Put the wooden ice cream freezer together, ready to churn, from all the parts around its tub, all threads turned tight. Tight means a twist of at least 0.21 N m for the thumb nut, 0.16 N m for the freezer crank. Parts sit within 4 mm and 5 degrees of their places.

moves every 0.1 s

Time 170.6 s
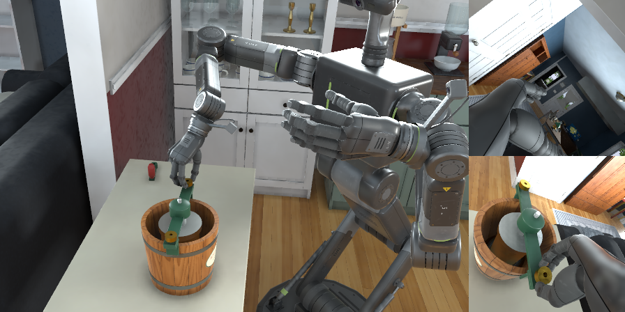C530 R478684523500600500428500430022t515528624i524564625m506565626r490543556l478542551e490612617 L539575416426484566565511575096t515512623i521394624m504394625r487393622l472396602e613657428

R500499501500554501500
R500499501500556500500i499494499
R500499501500557500500t499507498i499496499m500494497e491502449
R500499502500556500500t500506499m500495498
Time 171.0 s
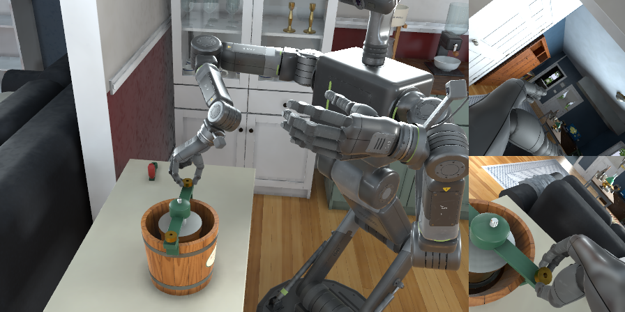C530 R477684522501600500400501501022t515527624i524564625m507565625r490543555l478542551e486615600 L538575416426484566565511575096t515512623i521394624m504394625r487393622l472396602e613657428

R500499502501556501500i500497499
R501499502501556500500e501501450
R501499501501551500500i500498500r500500501e504485455
R501499501500543501500e506477463 Le501500499
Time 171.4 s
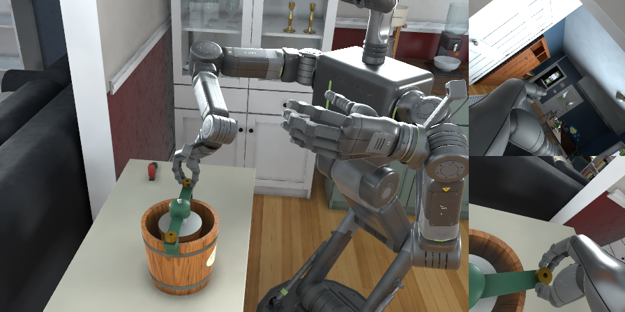C530 R477684522500600500427500569022t514527624i524564625m507565626r490543556l478542551e487614581 L538575416426484566565511575096t515512623i521394624m504394625r487393622l472396602e614657428

R501498501500529501500e506482475
R501498501500514500500
hold
Rt502507498i499496498
